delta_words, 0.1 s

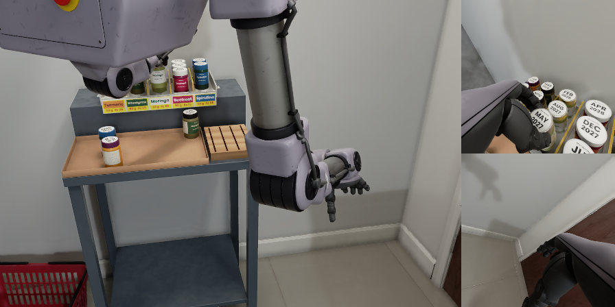R 284 624 924, 27 96 5, 55 -20 81, 96, tips 15 -12 123, 26 105 124, 5 106 125, -16 106 122, -40 102 103. L -249 341 1341, 14 91 40, 94 0 -34, 43, tips 15 -17 124, 23 -75 125, 5 -75 125, -12 -43 55, -28 -40 51. Base. Camera 1365, -1 45 89, 100 2 0

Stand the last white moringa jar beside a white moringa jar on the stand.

R right 0 L left 1 down 2 away 1 tipright 1 close 15t501484497i499507499m500508498r500500501l500500500
